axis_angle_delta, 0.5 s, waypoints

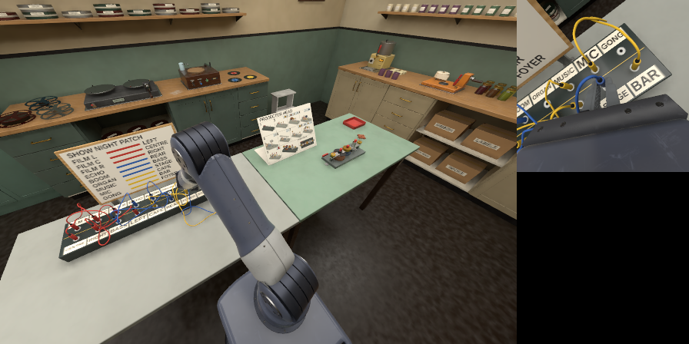R 665 65 106, 60 -22 -77, -35 -94 0, 13. Base. Head -31 45. Camera 11 112 762, 60 -37 -71, -52 -85 0

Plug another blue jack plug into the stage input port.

position: -0.1 -0.1 -0.9; rotation: -0.67 0.54 0.52 0.2; gripper: 0.0
base: 0.0 0.0 0.0
